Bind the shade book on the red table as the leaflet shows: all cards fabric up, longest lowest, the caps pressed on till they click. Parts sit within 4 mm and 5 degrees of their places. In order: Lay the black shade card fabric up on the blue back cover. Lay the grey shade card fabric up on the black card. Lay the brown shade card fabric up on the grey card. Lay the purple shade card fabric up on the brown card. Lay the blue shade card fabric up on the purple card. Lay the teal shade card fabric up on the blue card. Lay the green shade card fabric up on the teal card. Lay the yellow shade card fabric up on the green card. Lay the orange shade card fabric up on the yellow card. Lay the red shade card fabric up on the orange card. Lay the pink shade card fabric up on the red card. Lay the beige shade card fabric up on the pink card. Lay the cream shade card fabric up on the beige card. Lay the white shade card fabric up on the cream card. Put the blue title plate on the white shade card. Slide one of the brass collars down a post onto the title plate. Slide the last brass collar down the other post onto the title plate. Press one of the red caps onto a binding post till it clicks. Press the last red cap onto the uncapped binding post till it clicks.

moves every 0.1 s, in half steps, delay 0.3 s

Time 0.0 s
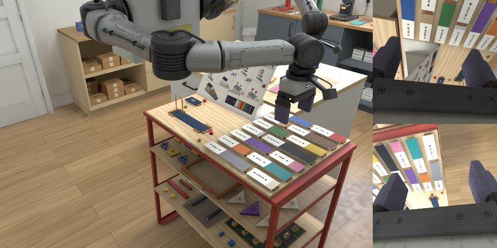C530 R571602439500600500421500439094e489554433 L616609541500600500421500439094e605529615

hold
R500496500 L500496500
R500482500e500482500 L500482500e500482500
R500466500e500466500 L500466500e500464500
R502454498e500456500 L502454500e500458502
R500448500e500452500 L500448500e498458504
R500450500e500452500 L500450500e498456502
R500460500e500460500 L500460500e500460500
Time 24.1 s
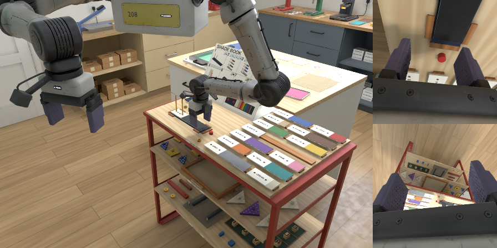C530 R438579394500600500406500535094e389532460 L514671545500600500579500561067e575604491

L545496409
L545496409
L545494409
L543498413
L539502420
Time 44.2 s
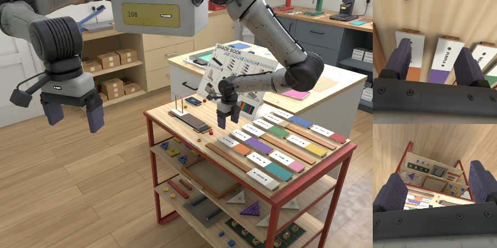C530 R438579394500600500406500535094e389532460 L546669538500600500579500561067e596585485

L569504444
L554510459e517458479
L531514474
L513512487
L504506498
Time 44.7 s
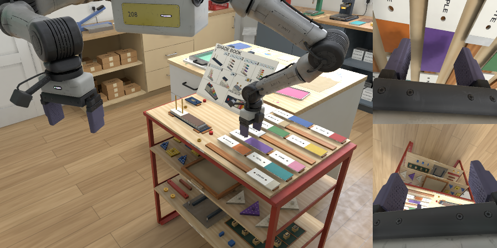C530 R438579394500600500406500535094e389532460 L564669523500600500579500561067e605569479

hold
L500500500
hold
L500504500
L500514500
L500526502500500502500
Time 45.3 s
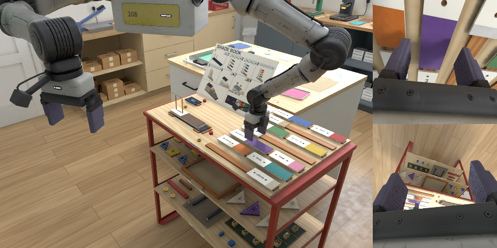C530 R438579394500600500406500535094e389532460 L567671520500600500579500561067e605567477

L500538502
L500538502
L500530500
L500518500
hold
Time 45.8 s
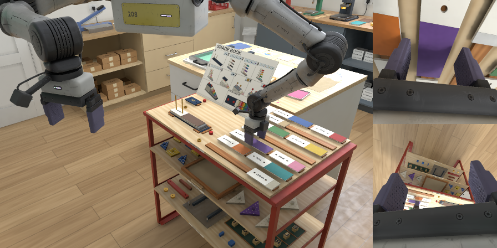C530 R438579395500600500406500535094e389532460 L567678521499600500579500561067e604571478

hold
L500500500500500500460
L502500500500500500460
L500500500500500500460
hold
L500500500500500500460
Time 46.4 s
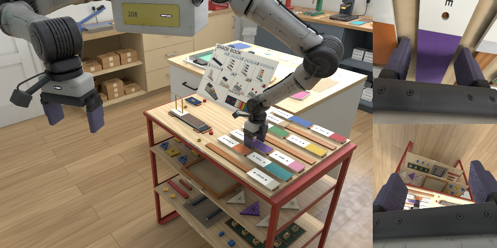C530 R438579394500600500406500535094e389532460 L567681521499600500579500561067e602574479

L500500500500500500460
L500500500500500500490
L500500500500500500490
L500498500500500500490
L498486500
L494474504
L479460517
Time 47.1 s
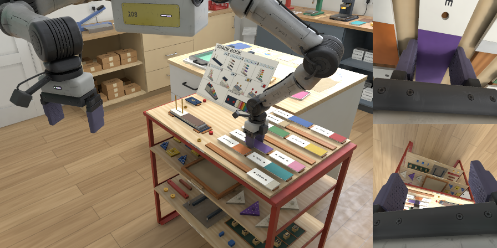C530 R438579394500600500406500535094e389532460 L567681521499600500579500561049e602574479

L460448532
L441450547
L429460558e479544515
L421466563
L419466563
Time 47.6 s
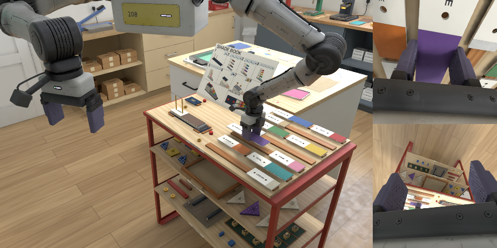C530 R438579394500600500406500535094e389532460 L562672525500600500579500561049e603572479

L422466567
L422470565
L420470565e445566549
L420472565
L418474565
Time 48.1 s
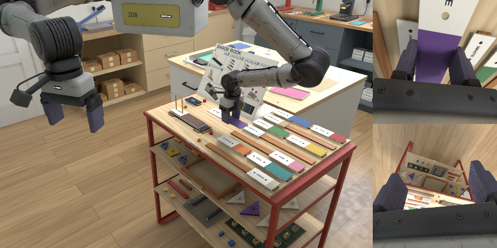C530 R438579394500600500406500535094e389532460 L539661543500600500579500561049e593590490

L420478567
L418482567
L418488565e424544566
L423498560
L435508552
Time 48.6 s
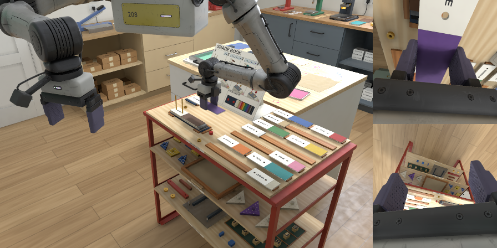C530 R438579394500600500406500535094e389532460 L517654562500600500579500561049e575606509

L456514537502500500500
L477516519
L492510504
L498504500
hold
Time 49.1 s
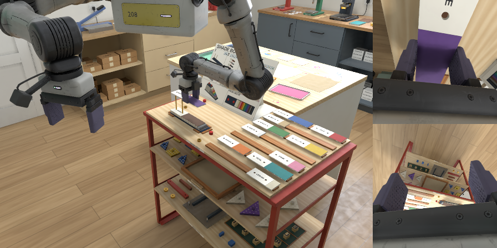C530 R438579395500600500406500535094e389532460 L500655575500600500579500561049e561612521

hold
L502504500
L502510500
L500512500
L498510500
L500512500
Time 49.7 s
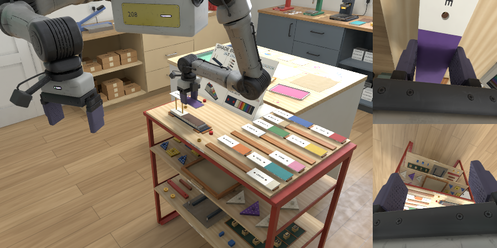C530 R438579394500600500406500535094e389532460 L499657576500600501579500561049e560612521

L500516500
L500530500
L500542500
L500550500
L500554500e486506493
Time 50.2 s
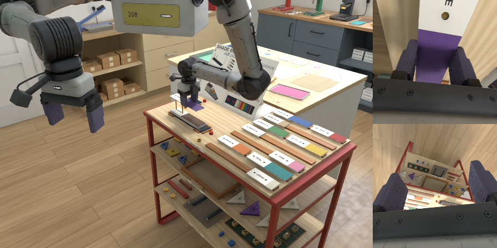C530 R438579394500600500406500535094e389532460 L499660576500600500579500561049e560612520

L500552500
L500544498
L500526500
L500512500
hold
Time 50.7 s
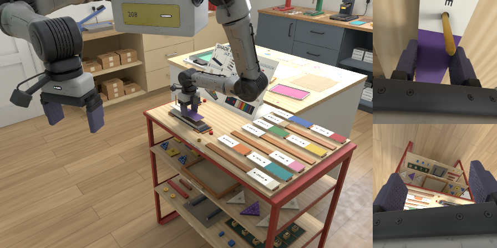C530 R438579394500600500406500535094e389532460 L499675576500600500579500561049e557613519

hold
L500502500500500500518
hold
hold
hold
hold
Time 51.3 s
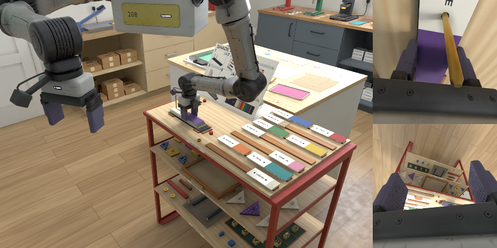C530 R438579394500600500406500535094e389532460 L499678576499600500579500561049e556613520

hold
L500496500
L504486500
L510474495
L535466486
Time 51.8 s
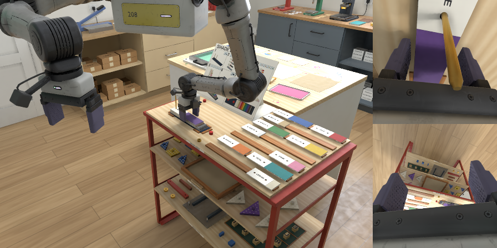C530 R438579394500600500406500535094e389532460 L499678575499600500579500561067e556613520

L563466476
L584478467e570474456
L594490463e573466448
L600496460e575458450
L604498462e575452452
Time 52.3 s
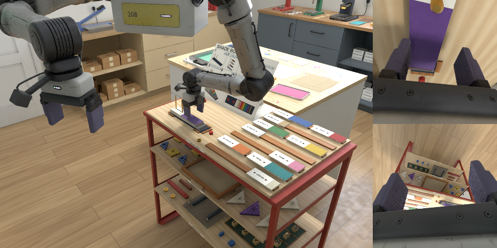C530 R438579395500600500406500535094e389532460 L507671573500600500579500561067e565611516

L604500466e572448456
L606498470e568444460
L607498474e562442464
L607498478e556442471
L607500482e551442477
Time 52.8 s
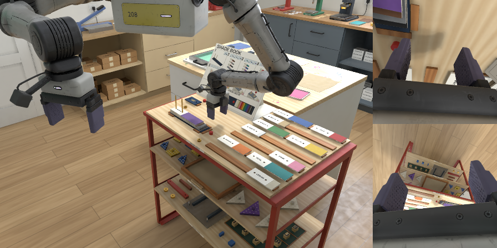C530 R438579394500600500406500535094e389532460 L537669561499600500579500561067e589596500

L609500488e545444481
L610498496e539448488
L610498500e534454494
L609498508e528460498
L609496512e522468505
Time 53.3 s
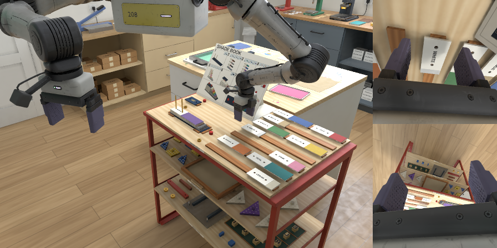C530 R438579394500600500406500535094e389532460 L567669556499600500579500561067e602580494

L607498518e517476511
L607498522e511484517
L606498524500500498500e509490522
L606498524e505498526
L600502524
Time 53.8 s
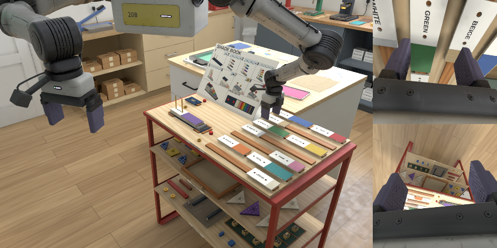C530 R438579394500600500406500535094e389532460 L597668559499600500579501561067e608572496

L585508521
L557514515e500504534
L533516508e499502526
hold
L502504500
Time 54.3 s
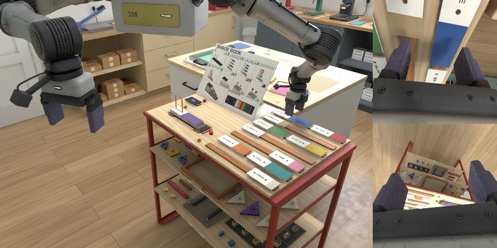C530 R438579394500600500406500535094e389532460 L624669565500600500579500561067e608572504

hold
hold
L498508502
L500520502
L500534502
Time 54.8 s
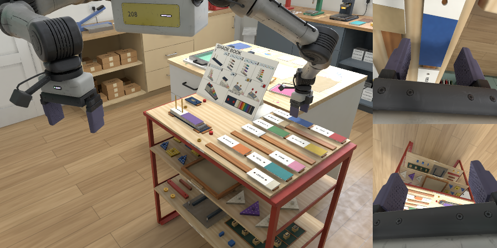C530 R438579394500600500406500535094e389532460 L626671566500600500579500561067e608573505

L500540502498502500500
L498534502
L500524502500500500500
L502512500
L500504498
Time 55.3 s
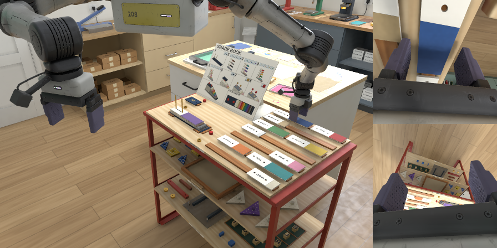C530 R438579394500600500406500535094e389532460 L627678566500600499580500560067e605577509

hold
L500500498500500500460
L500500500500500500460
L500500500500500500460
hold
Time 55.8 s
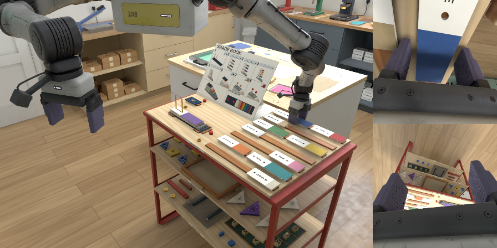C530 R438579394500600500406500535094e389532460 L626681566500600500580500560067e604579511

hold
L500498500500500500460
L500498500500500500460
L502500500500500500490
L500494500500500500490
L498480498500500500490
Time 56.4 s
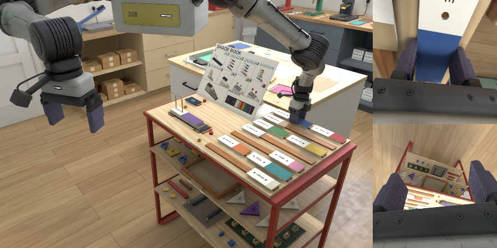C530 R438579394500600500406500535094e389532460 L626681566500600500580500560049e604579511

L493464484
L482450465
L469444444
L458450428
L447456421
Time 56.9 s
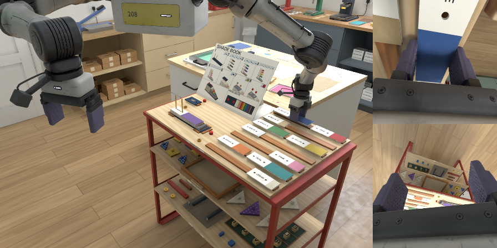C530 R438579395500600500406500535094e389532460 L625675564500600499580500560049e608573504

L436460424e517438441
L424462434e511446451
L413466449e506460466
L404472465e501480478
L395478484
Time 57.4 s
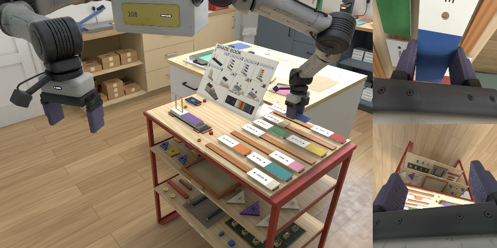C530 R438579394500600500406500535094e389532460 L611662545501600500580500560049e614555487

L392484502
L393488518
L395492528
L398494536
L400496542e466580528
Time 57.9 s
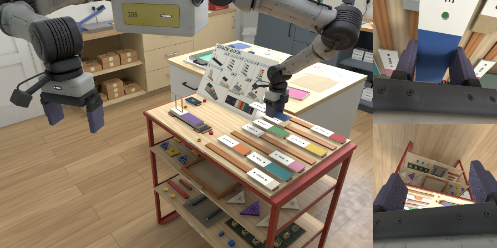C530 R438579394500600500406500535094e389532460 L583655540500600500580500560049e612558485

L398498544e458586532
L400500544e454584541
L402498546e449582547
L400498546
L398498544
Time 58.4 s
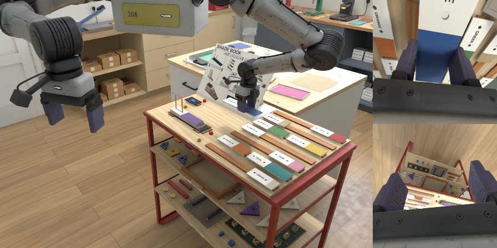C530 R438579394500600500406500535094e389532460 L555654550500600499580500560049e603579494

L402498544
L402498544e425564556
L400498546e421560557
L400500544e419552559
L408502541
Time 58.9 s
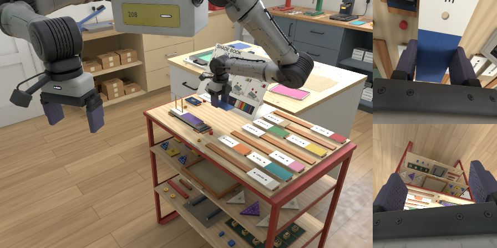C530 R438579394500600500406500535094e389532460 L531654561500600499580500560049e590595506

L416504539
L435508528
L461514518
L482514509
L494506502
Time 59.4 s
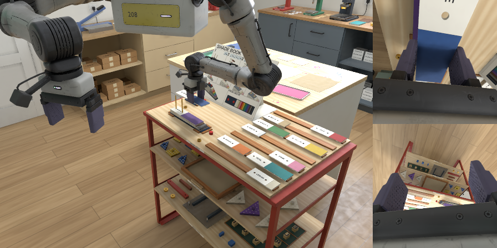C530 R438579395500600500406500535094e389532460 L505654573500600499580500560049e568609522

hold
hold
hold
L500506498
L500510496
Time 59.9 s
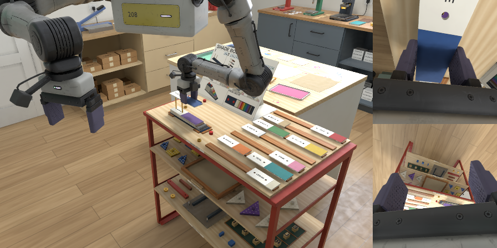C530 R438579394500600500406500535094e389532460 L499656576500600500580500560049e563610525

L500510496
L500510498
L500512500
L500516500
L500528500
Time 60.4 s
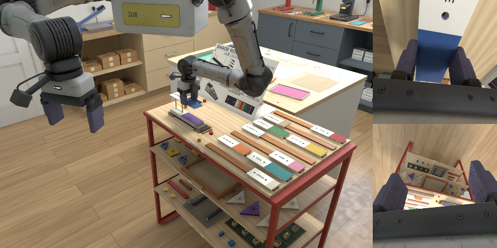C530 R438579394500600500406500535094e389532460 L499658575500600499580500560049e563610525

L500540500
L500546500
L500550500e485506491
L500548500
L500540500
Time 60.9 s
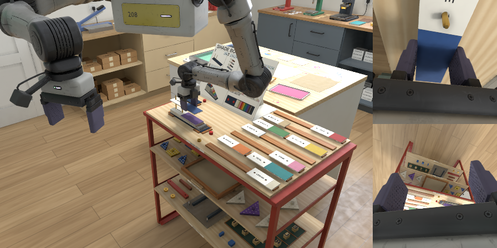C530 R438579394500600500406500535094e389532460 L499667575500600499580500560049e562611524

L500524500
L500512500
hold
hold
L500502500500500498518
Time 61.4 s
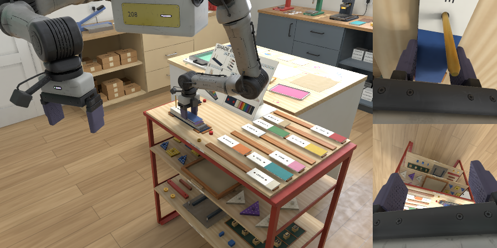C530 R438579395500600500406500535094e389532460 L499676575500600499580500560049e559612523

hold
L500502500500500500500
hold
hold
hold
L500500500
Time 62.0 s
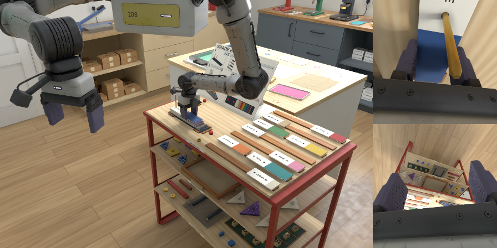C530 R438579394500600500406500535094e389532460 L499676575500600500580500560053e559612523

hold
L502496500
L502486498
L506476494
L521468475
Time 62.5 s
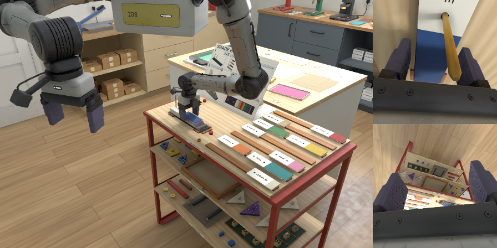C530 R438579395500600500406500535094e389532460 L499677575500600499580500561067e559612523

L539466452
L554476431
L562490420
L565498416e564468424
L567500416e562460422
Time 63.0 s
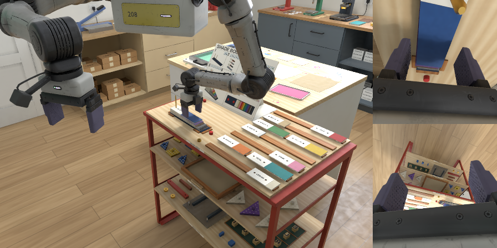C530 R438579394500600500406500535094e389532460 L505669568500600500580500560067e569609515

L565500416500500500500
L565500416
L565500416
L567500418
L567500416
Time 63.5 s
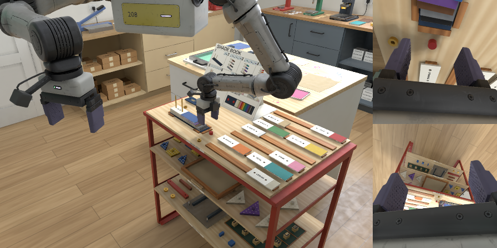C530 R438579394500600500406500535094e389532460 L523668545500600500580500560067e587597495

L565500416
L565500416
L565500416
L567500416
L567500416
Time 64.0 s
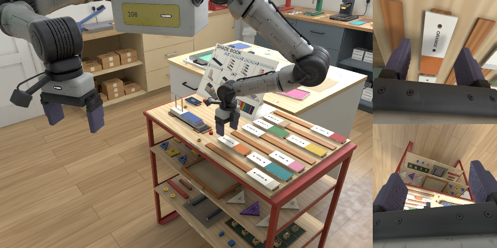C530 R438579394500600500406500535094e389532460 L540668524500600500580500561067e598581483

L565498416
L565498416
L567500418
L565500418
L560504422
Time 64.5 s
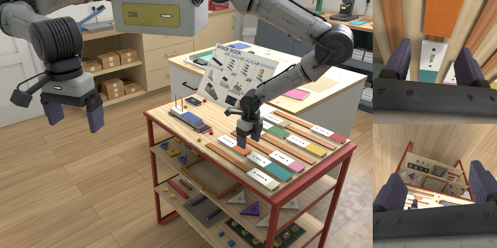C530 R438579394500600500406500535094e389532460 L560668498500600500580500561067e608558474

L552508433
L536512456
L521514477
L507512490
hold
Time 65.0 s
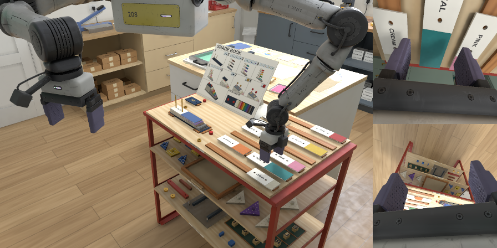C530 R438579394500600500406500535094e389532460 L576669478500600500580500561067e610549472

hold
hold
hold
L500508502
L500520502
L500534502502498500500e485528489
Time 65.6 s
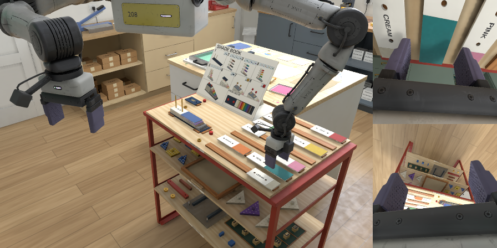C530 R438579394500600500406500535094e389532460 L577671476500600500580500560067e610550471

L500540500
L500534498
L502524502
L500512502
hold
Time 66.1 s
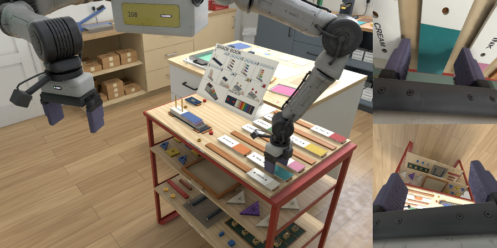C530 R438579394500600500406500535094e389532460 L577679476500600501579500561067e607555470

hold
L502500500500500500460
L502500500500500500460
L500500500500500500460
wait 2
L500500500500500500460
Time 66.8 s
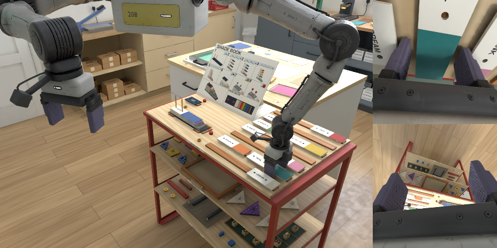C530 R438579394500600500406500535094e389532460 L578681476500600500579500561067e606558470

L500500500500500500460
L500500500500500500490
L500498500500500500490
L498486502500500500490
L494472506
L481460523
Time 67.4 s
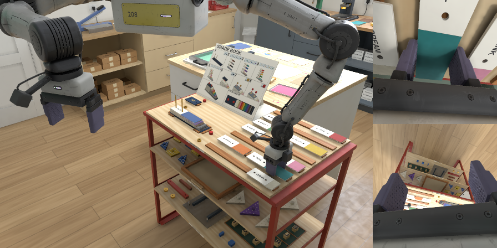C530 R438579394500600500406500535094e389532460 L578681476500600501579500561049e606558470

L464452544
L450456565
L440466576
L434472580
L435474582
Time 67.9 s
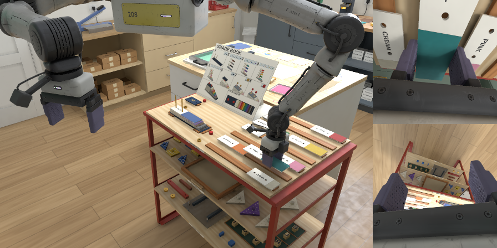C530 R438579394500600500406500535094e389532460 L573672481500600501579500561049e609553471

L435476584
L433478586
L433478586e475564519
L433478584
L433480582
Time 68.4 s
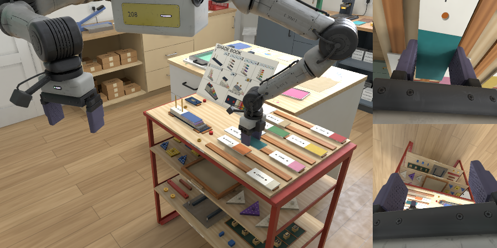C530 R438579394500600500406500535094e389532460 L554663506500600500579500561049e607564477

L435482584
L433484586
L433486586
L433488586
L433490584e438570564
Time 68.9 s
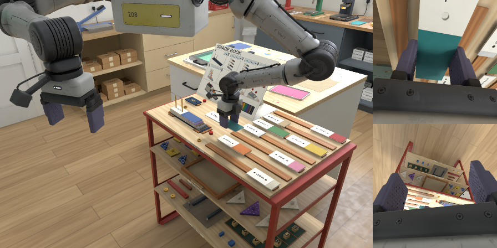C530 R438579394500600500406500535094e389532460 L536658529500600500579500561049e597584487

L433492584e434564566
L431492584e432556574
L433492586e432548578
L435494584e432540578
L438498576e436530572
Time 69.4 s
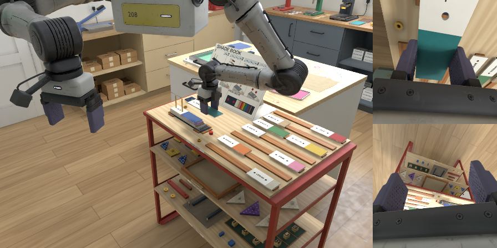C530 R438579394500600500406500535094e389532460 L519655550500600500579500561049e584599502

L448502567e441520561
L465510546
L481514525
L492510508
hold
